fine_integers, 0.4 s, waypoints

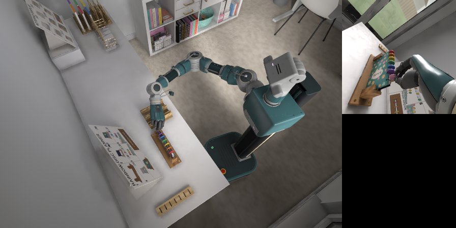R 570 -154 934, 31 37 -88, -7 93 36, 0, tips 15 40 123, 23 54 125, 6 53 125, -11 43 56, -22 42 51. Base. Camera 633 310 1990, -13 -44 -89, -95 32 -1
56976,-15410,93404,-96,27707,5385,0,1533,3954,12349,2318,5353,12510,562,5342,12492,-1052,4307,5598,-2214,4167,5073,0,0,0

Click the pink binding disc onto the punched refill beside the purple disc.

57208,-15100,92644,-373,27194,4023,0,1816,4908,12026,2163,4630,12215,555,5013,12353,-1073,4333,5590,-2172,4157,5090,0,-3,2
